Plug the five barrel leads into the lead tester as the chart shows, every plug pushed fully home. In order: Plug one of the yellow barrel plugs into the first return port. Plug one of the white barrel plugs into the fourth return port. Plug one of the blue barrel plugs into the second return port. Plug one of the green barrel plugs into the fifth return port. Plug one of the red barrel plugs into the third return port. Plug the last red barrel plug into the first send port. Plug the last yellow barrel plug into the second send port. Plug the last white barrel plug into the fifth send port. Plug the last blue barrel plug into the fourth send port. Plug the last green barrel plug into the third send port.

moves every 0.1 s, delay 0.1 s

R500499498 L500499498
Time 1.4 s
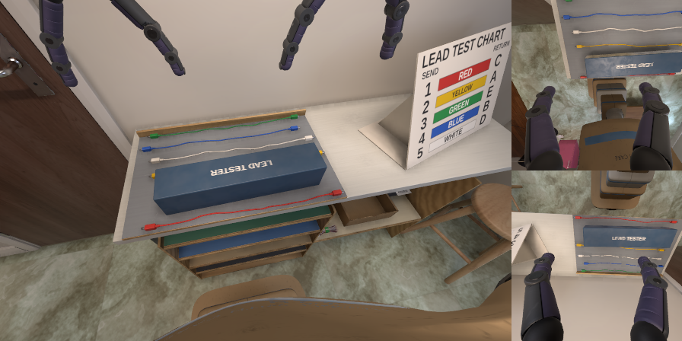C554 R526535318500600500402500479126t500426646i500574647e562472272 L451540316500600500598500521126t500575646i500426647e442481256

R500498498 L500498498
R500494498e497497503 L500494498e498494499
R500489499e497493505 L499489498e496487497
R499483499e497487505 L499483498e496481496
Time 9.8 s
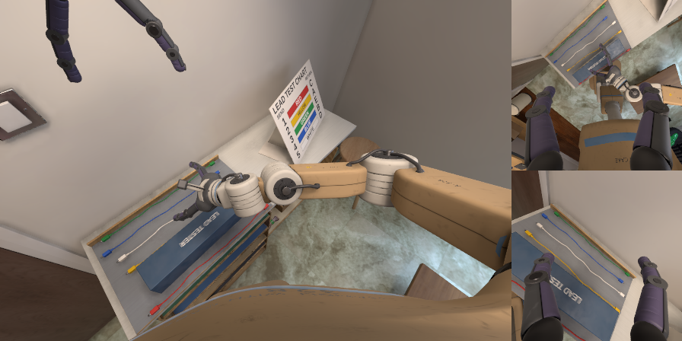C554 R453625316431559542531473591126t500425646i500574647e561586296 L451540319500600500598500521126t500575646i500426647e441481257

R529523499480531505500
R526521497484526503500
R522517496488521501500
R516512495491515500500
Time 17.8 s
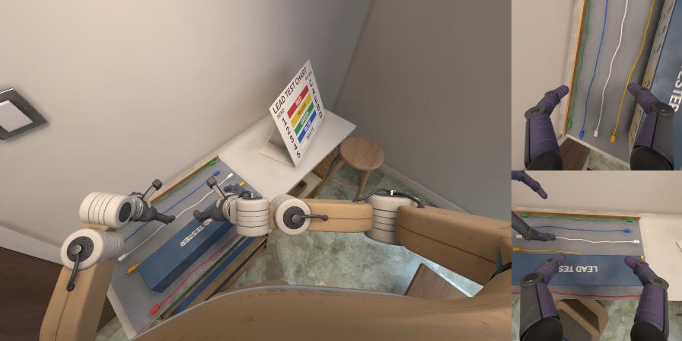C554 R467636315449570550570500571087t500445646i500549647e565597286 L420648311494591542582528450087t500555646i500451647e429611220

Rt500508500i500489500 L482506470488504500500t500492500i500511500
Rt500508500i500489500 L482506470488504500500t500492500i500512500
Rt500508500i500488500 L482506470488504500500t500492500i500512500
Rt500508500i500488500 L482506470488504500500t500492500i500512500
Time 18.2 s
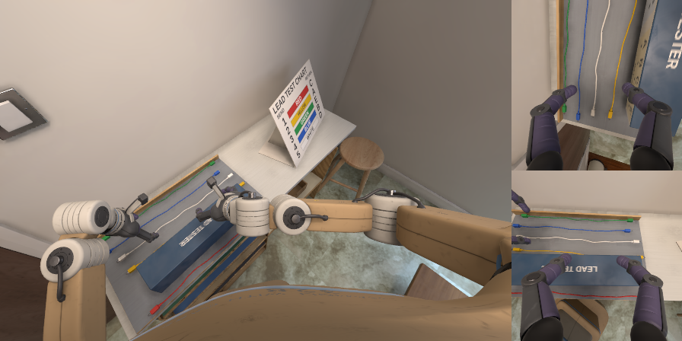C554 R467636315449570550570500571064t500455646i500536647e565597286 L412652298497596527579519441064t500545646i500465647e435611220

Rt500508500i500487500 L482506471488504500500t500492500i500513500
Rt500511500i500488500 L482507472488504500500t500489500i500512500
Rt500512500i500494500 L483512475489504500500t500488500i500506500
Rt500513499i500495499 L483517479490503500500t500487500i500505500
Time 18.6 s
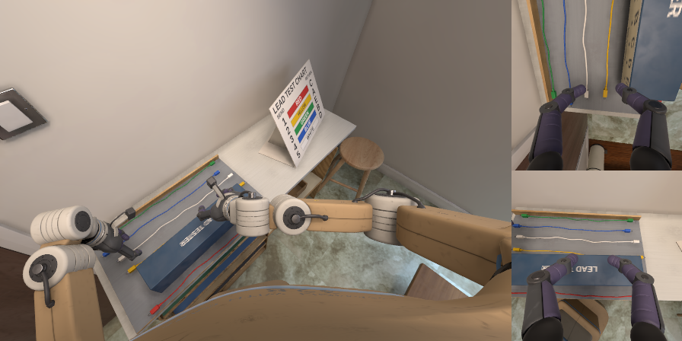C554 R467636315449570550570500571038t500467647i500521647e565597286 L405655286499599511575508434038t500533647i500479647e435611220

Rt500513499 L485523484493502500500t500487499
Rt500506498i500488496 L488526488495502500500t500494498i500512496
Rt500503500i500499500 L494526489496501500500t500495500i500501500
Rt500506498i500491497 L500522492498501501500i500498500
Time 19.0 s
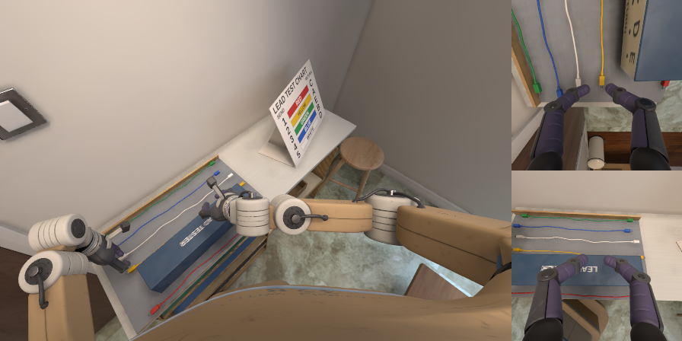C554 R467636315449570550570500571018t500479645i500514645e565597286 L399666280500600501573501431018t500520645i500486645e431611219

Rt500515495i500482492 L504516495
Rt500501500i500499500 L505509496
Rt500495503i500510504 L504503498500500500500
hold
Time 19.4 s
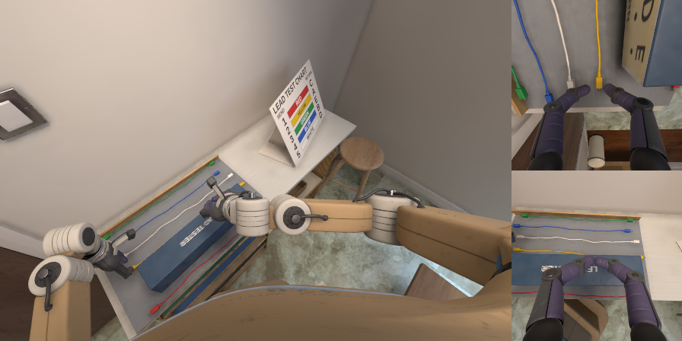C554 R467636315449570550570500571003t500486644i500506643e565597286 L400672278499600500572500431020t500518646i500482646e430611217

hold
hold
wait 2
R502499499
hold
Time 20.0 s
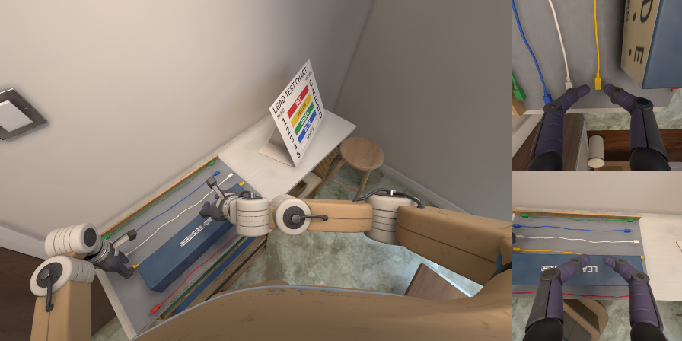C554 R467636315449570550570500571019t500481646i500517647e565597286 L400672278500600500572500431020t500518646i500482646e430611217

hold
L501499499
hold
L501500499
L501504499500501500500
L501509498500502500500
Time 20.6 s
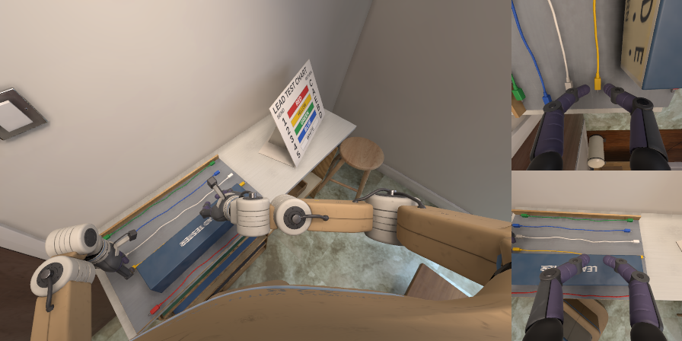C554 R468636315449570550570500571019t500481646i500517647e565597286 L401673278500600500572500431020t500518646i500482646e429611217

L501513498
L501514498500501500500
L501511499501501500500
L501506500
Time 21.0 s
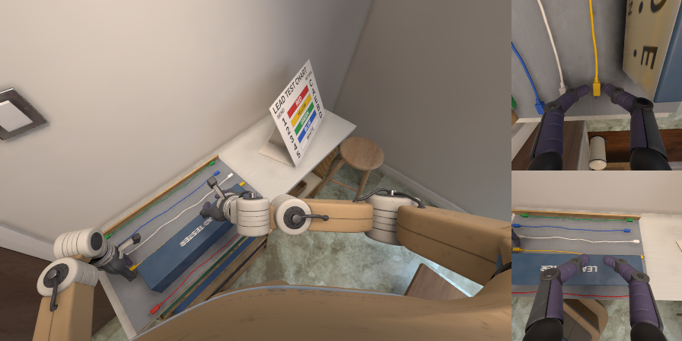C554 R468636315449570550570500571019t500481646i500517647e565597286 L401679277500600500571500429020t500518646i500482646e428611216

L501502499
Lt500501500
hold
hold
Lt500496500i500504500
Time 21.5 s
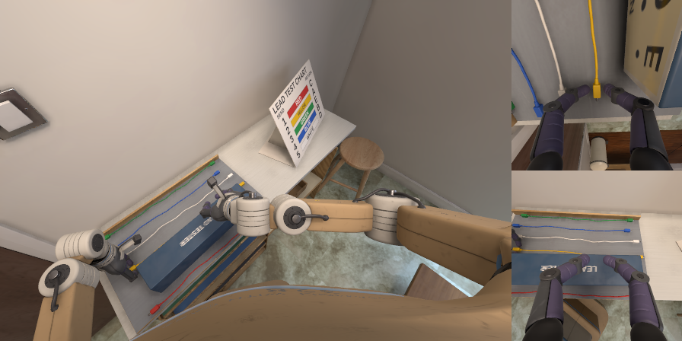C554 R467636315449570550570500571019t500481646i500517647e565597286 L401679278500600500570500429020t500518646i500482646e428611216

hold
Li500504500
L500500500t500495500i500504500
Li500504500
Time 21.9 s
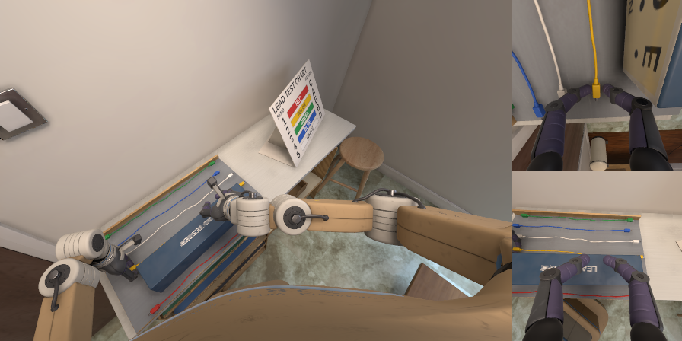C554 R467636315449570550570500571019t500481646i500517647e565597286 L401679278500600500570500429013t500515646i500486646e428611217

Lt500495500i500504500
Lt500499500i500501500
Lt500490496i500514494
Lt500481490i500527485
Lt500474485i500535477
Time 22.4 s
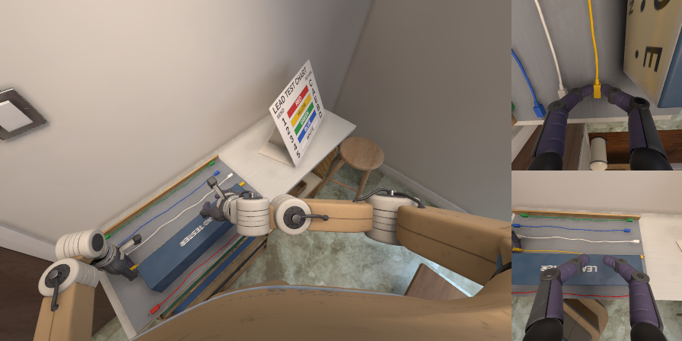C554 R467636315449570550570500571019t500481646i500517647e565597286 L401679278500600500570500429006t500512645i500489646e428611217

Lt500475486i500534478
hold
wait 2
L500497500
L497487503
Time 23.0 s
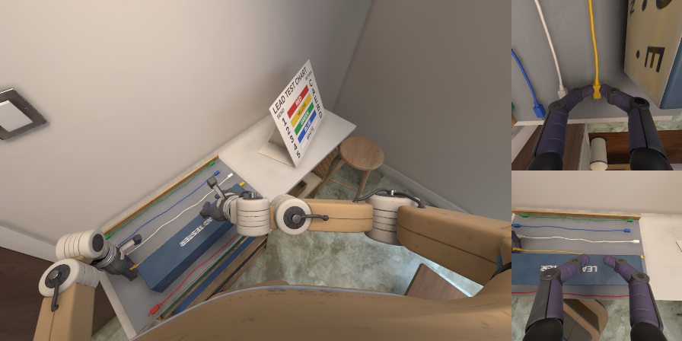C554 R467636315449570550570500571019t500481646i500517647e565597286 L401680278500600500570500429005t500511645i500490645e428611216

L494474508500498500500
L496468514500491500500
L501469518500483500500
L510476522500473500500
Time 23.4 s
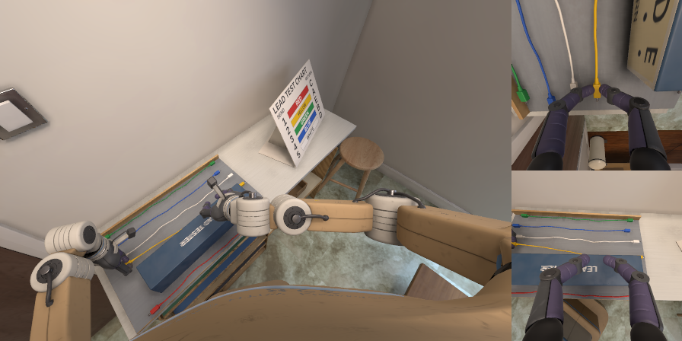C554 R468636315449570550570500571019t500481646i500517647e565597286 L399670282500600501576500435005t500511645i500489645e428611221

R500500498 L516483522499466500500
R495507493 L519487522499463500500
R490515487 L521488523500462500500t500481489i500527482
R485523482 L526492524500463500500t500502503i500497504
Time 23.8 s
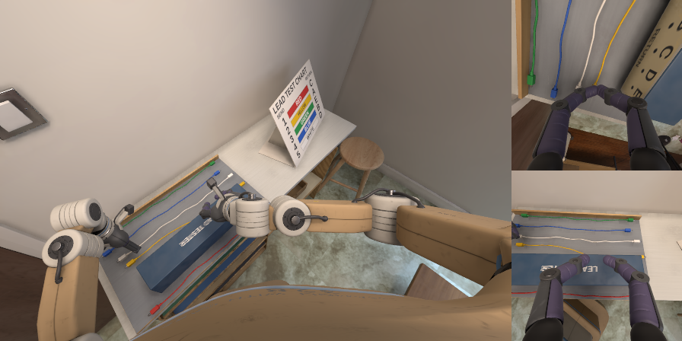C554 R466638314449570550570500571019t500481646i500518647e563596286 L405664291500600500597500477000t500506643i500496643e426609228

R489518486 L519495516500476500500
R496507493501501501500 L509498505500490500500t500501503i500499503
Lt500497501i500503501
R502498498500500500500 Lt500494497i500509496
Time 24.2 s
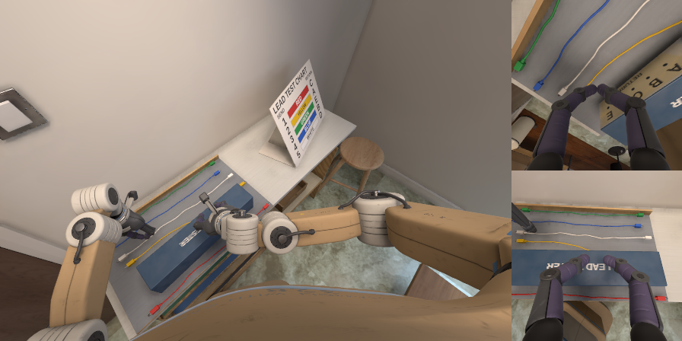C554 R462644309449569551571500571019t500481646i500518647e559596286 L411662297500600499600500506000t500508646i500493647e426609231

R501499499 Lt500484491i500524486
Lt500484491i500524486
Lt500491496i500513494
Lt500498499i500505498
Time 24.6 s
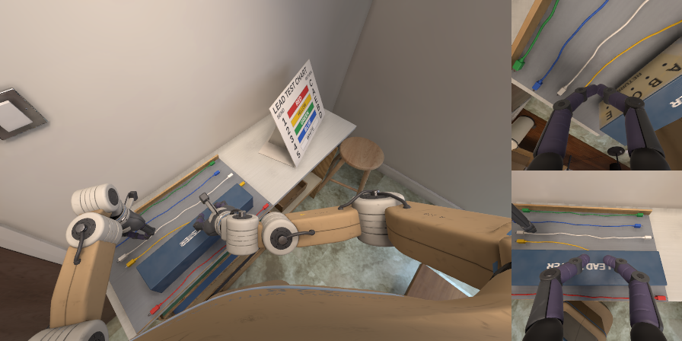C554 R462644309449570551571500571019t500481646i500518647e559596285 L411662297500600500600500506000t500506645i500495646e426609231

L496498498500504500500t500500499i500502499
L490498496500511500500t500507500i500494500
L485498488500521500500t500512500i500487500
L483498478500531500500t500511501i500486501
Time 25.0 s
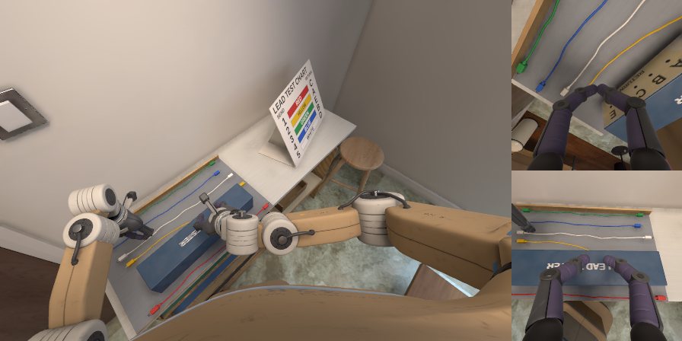C554 R462644309449570551570500571019t500481646i500518647e559596285 L408662296500600499600500495002t500511645i500492646e425609230

L481499473501537500500i500490501
L479502474501538500500t500502500i500496500
L481508479500534501500
L486514484500527501500
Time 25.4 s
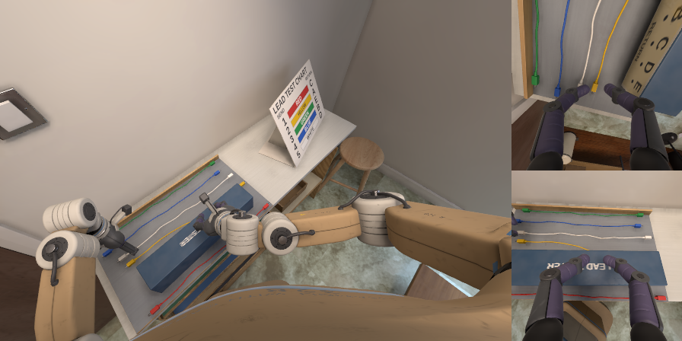C554 R462644310449570551570500571019t500481646i500518647e559596286 L400663286500600501585500447022t500520646i500481647e428610223

L495515491500516501500
L503513494t500499500i500501500
L505508496
hold
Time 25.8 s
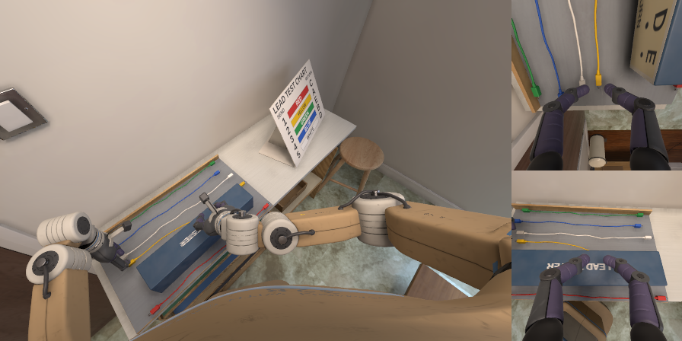C554 R462644310449570551571500571019t500481646i500518647e559596285 L398669282500600500573500431021t500519646i500481646e428611221

hold
L501499500
hold
hold
L501502499
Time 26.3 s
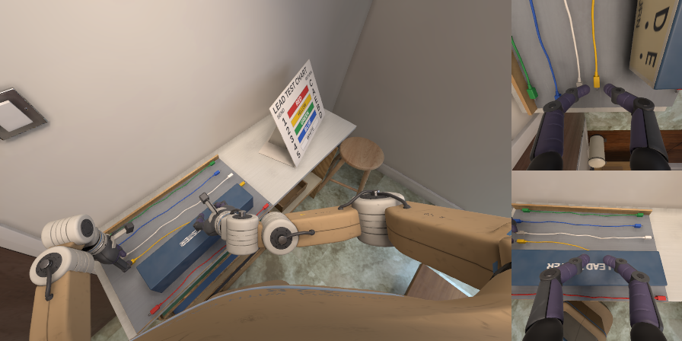C554 R462644310449570551570500571019t500481646i500518647e559596285 L398670282499600500573501431020t500519646i500482646e428611221

L501507499500499500500
L501513499
L500515499500499500500
L501515499500499500500
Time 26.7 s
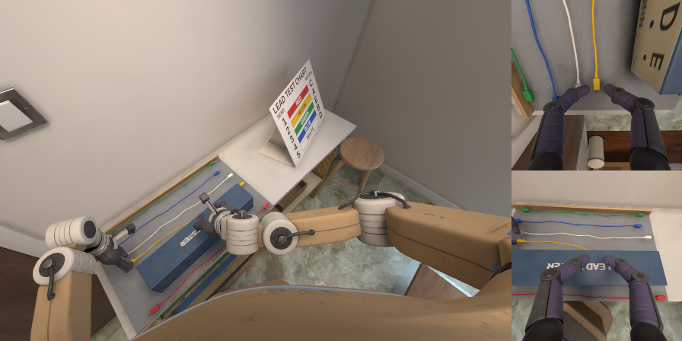C554 R462644310449570551570500571019t500481646i500518647e559596285 L398674282500600500573500432020t500519646i500482646e427611221

L501512499
L501508499
L501504499
L501501500
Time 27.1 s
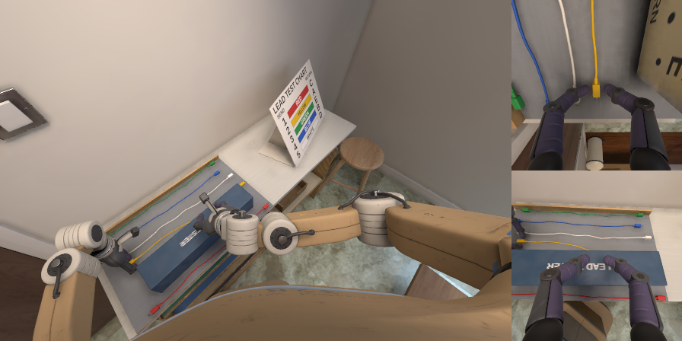C554 R462644310449570551570500571019t500481646i500518647e559596285 L398679282500600500574500433020t500519646i500482646e426610221

hold
hold
Lt500496500i500504500
hold
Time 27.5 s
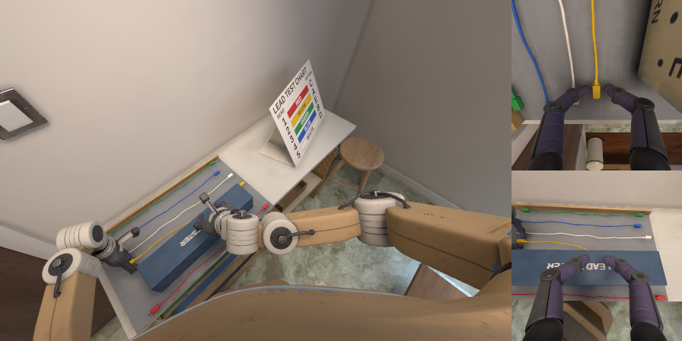C554 R462644310449570551570500571019t500481646i500518647e559596286 L398679282500600500574500433019t500518646i500483646e426610221

Lt500496500i500504500
Lt500496500i500504500
Lt500496500i500504500
Lt500496500i500504500
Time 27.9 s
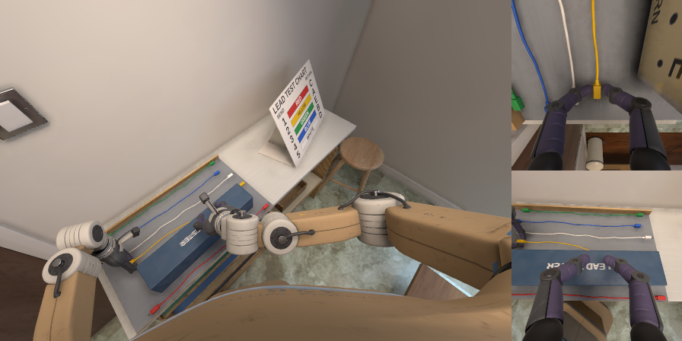C554 R462644310449570551570500571019t500481646i500518647e559596286 L398679282500600500574500433010t500514646i500487647e426610221

L500501499t500499500i500501500
Lt500490495i500515493
Lt500481490i500528484
Lt500475486i500535477
Li500534478
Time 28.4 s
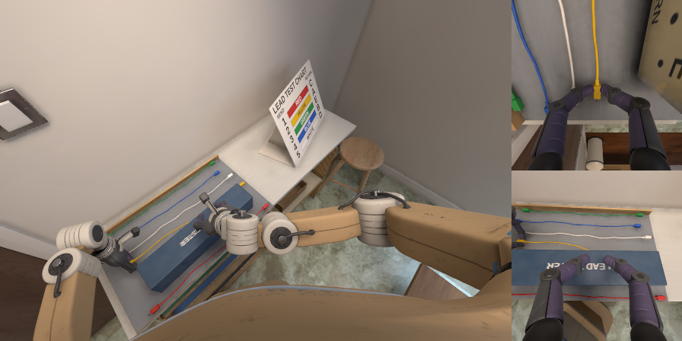C554 R462644310449570551570500571019t500481646i500518647e559596285 L398680282500600500574500433006t500512645i500490645e426610221

Li500534479
hold
Lt500477488
hold
L501497499
L501485499
L501471500500499500500
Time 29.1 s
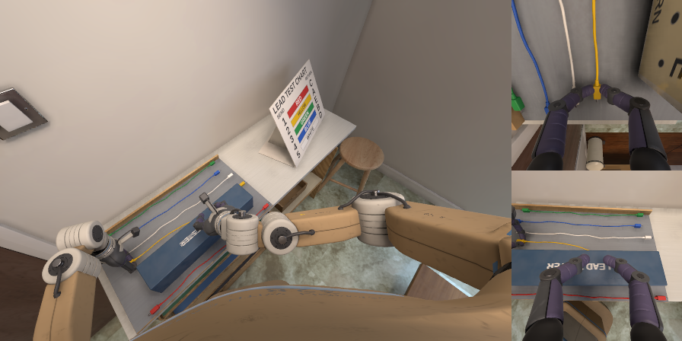C554 R462644310449570551570500571019t500481646i500518647e559596285 L398678282500600500574500433005t500512645i500490645e426611221

L504463504500492500500
L509464509500484500500
L514471516500474500500
L517480521500467500500
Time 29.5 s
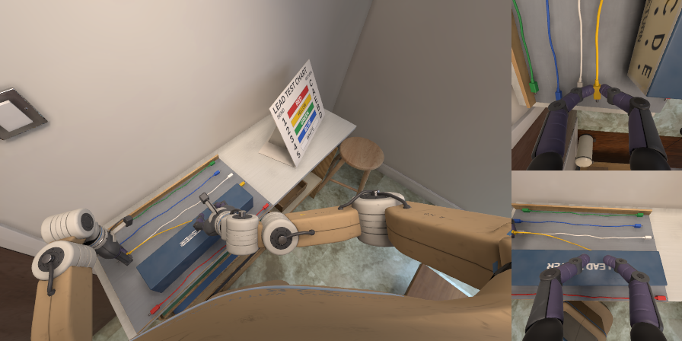C554 R462644310449570551570500571019t500481646i500518647e559596286 L401664286500600501587501450005t500512645i500490645e427610223

L520485523499463500500
R500500498 L523487524500461499500
R497506494 L527491525500462499500
R492513489 L532495526500462500500
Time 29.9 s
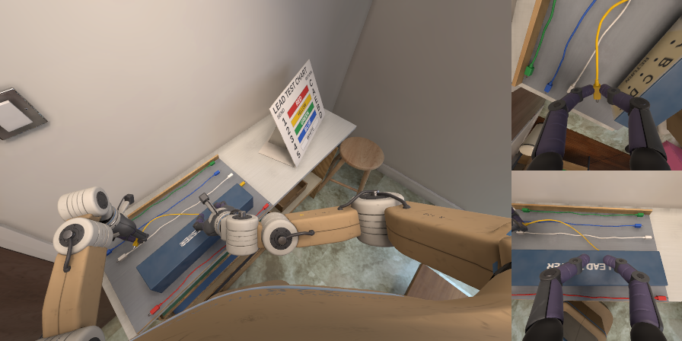C554 R462645309449570551571500571019t500481646i500518647e558596285 L410660296500600500600500501005t500512645i500490645e425609230

R490520487 L536498526500462500500
R491523487 L538500526501462500500
R495519491 L539501525501462500500
R498514494 L538504523500465500500
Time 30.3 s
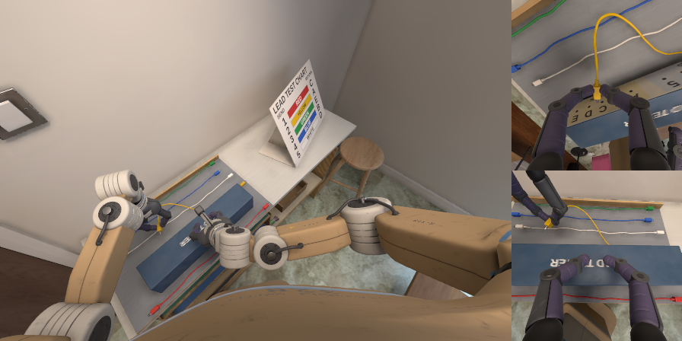C554 R458654304449570551571500571019t500481646i500518647e553598281 L425660308500600500584500553005t500512645i500490645e428605241

R500510498 L530512513500475500500
R501510499 L522520503501486500500
R501510498 L514521495501494500500
R500509498e499505492 L508515494
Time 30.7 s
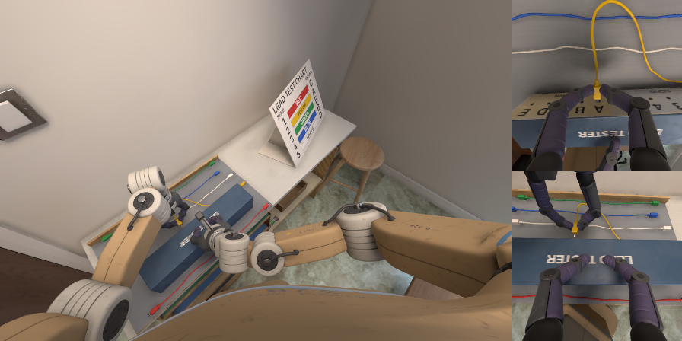C554 R457659304449569551571500571019t500482646i500518647e552599279 L434668310500600500569500573005t500512645i500490645e434604244

R501507499 L503507496
hold
hold
hold
Rt500498501
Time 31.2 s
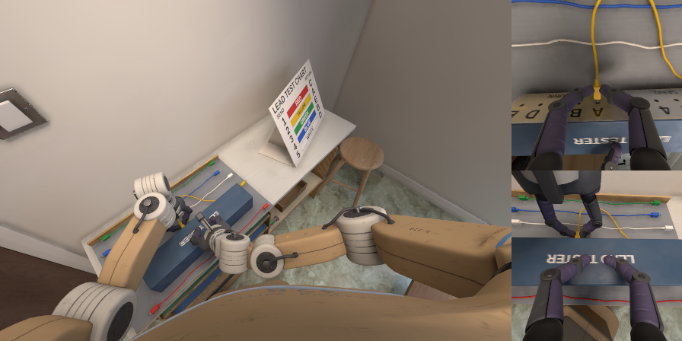C554 R457659304448569551571500571019t500482645i500518646e551600279 L435670310500600500569500573005t500512645i500490645e434604245

hold
Rt500497501
hold
L499499499
L498499500
hold
Rt500496502
L500499499
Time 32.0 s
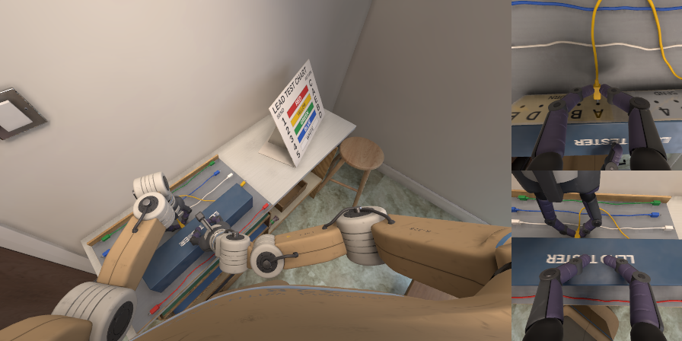C554 R457659304448569551570501571019t500482646i500518646e551600279 L434670310500600500569500573005t500512645i500490645e434604245

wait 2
Ri500499501 L501500498
Rt500495502 L503500496
L505500494
Ri500500501 L505499494
hold
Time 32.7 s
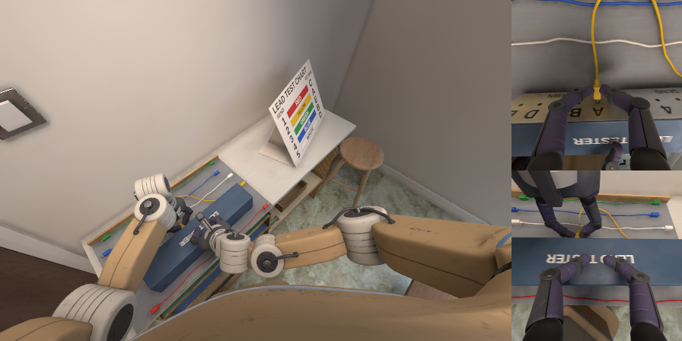C554 R457659304448569551570501571019t500482646i500518646e552600279 L435670309500600500569500573005t500512645i500490645e435604243

L501500497
Rt500495502
hold
hold
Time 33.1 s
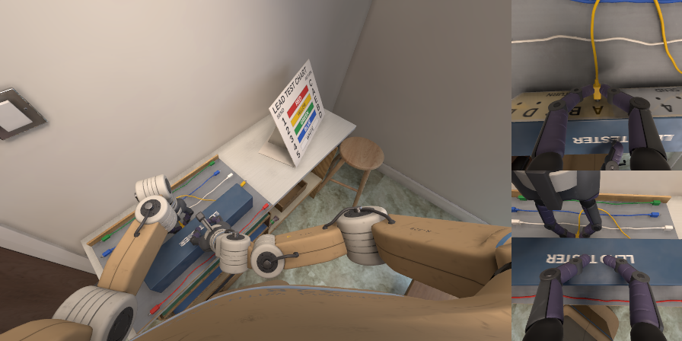C554 R457659304448569551571501571019t500482646i500518646e552600278 L436670309500600500569500573005t500512645i500490645e435605243

L502500496
L504500494
Rt500494502 L506501493
L507501492
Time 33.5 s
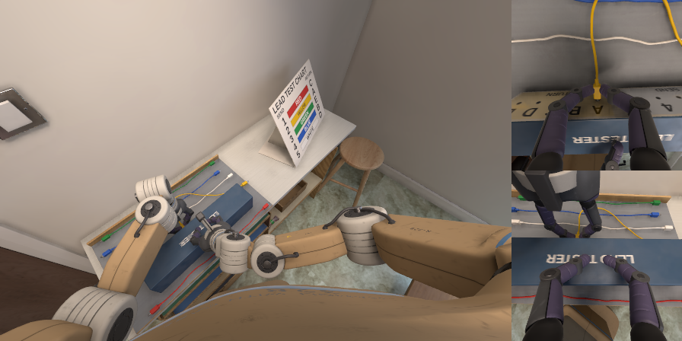C554 R457659304448569551571501571019t500482646i500518646e552600278 L436670308500600501569500573005t500512645i500490645e435605242

Ri500501501 L506501492
hold
hold
hold
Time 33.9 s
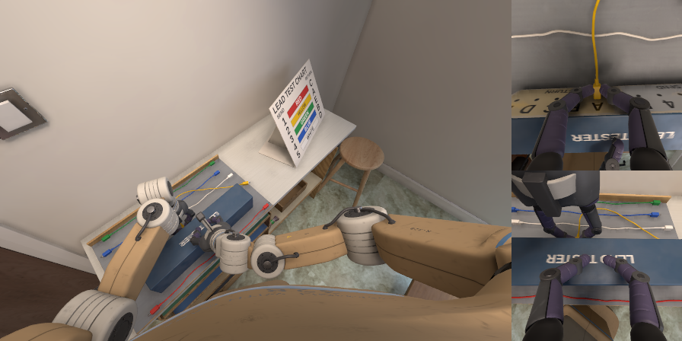C554 R457659304448569551571501571019t500482646i500518646e552600278 L437670308500600501568500573005t500512645i500490645e435605241

L502500497t500486494i500522489
L500499498t500498499i500504499
Lt500502500i500499500
Rt500493502 L500497499t500503500i500497500
L496489501500501500500i500497500
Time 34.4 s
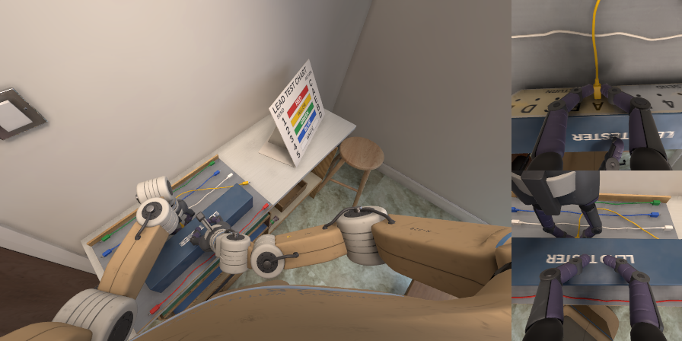C554 R457659304448569551571501571019t500482646i500518646e552600279 L437670308500600500569500573010t500514645i500488646e435605242

Ri500502502 L489480504500504500500
L479480499500514500500i500497500
L472486493500524500500t500502500i500497500
L467492486500531500500t500502501
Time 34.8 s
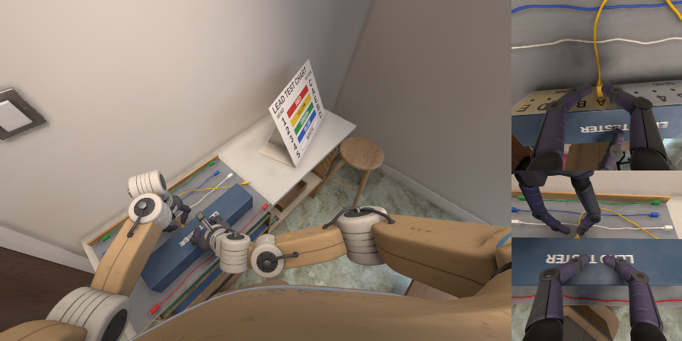C554 R457659304448569551571501571019t500481646i500517647e551600278 L431664308500600500577500563014t500515645i500485646e429606240

L465496483500534500500t500502501i500498501
Ri500503501 L465498483500535500500
Ri500504501 L464499483499536500500t500501500
L465499483499536500500
